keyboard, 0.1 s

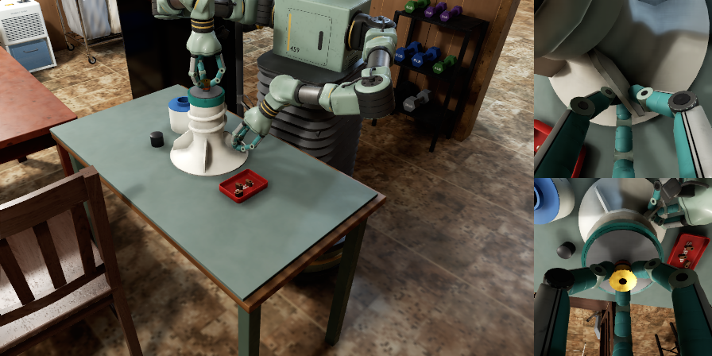R -158 538 1159, 0 100 0, 42 0 -91, 21, tips 0 -18 145, 16 9 145, -17 9 146. L -68 747 1149, -58 81 1, 2 0 100, 1, tips 0 15 145, 4 -1 146, -6 -2 146. Base. Camera 1550, 2 61 80, 100 -3 0

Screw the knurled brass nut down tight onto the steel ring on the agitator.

R> x13 thumb 0 -9 4 index 11 4 6 middle -11 7 7 L> z22
